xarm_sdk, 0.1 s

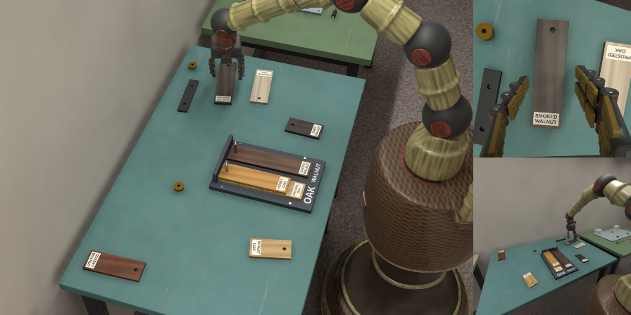R 623 -383 63, 0 -31 -95, -100 -2 1, 70. Base. Camera 580 1215 1487, 1 -65 -76, -100 0 -1
arm.set_servo_cartesian([622.8, -382.6, 62.9, 179.5, -18.1, -88.5])
arm.set_gripper_position(453)
base.move(0.0, 0.0, 0.0)

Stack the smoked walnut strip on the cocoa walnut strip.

arm.set_servo_cartesian([627.1, -415.0, 55.5, 180.6, -20.0, -94.3])
